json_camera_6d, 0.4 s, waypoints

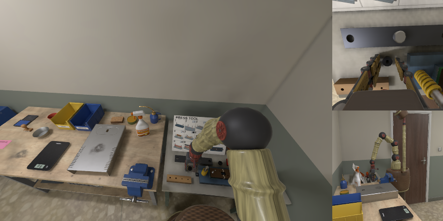R 175 410 859, 0 73 68, 100 6 -6, 43. Base. Camera 1752, 0 -73 -68
{"arm": {"position": [0.175, 0.410, 0.859], "rotation": [0.085, -0.679, 0.729, 0.996, 0.055, -0.065], "gripper": 0.043}, "base": [0.000, 0.000, 0.000]}

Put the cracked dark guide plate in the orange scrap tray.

{"arm": {"position": [0.185, 0.345, 0.794], "rotation": [0.006, -0.684, 0.730, 1.000, 0.001, -0.007], "gripper": 0.043}, "base": [0.000, 0.000, 0.000]}
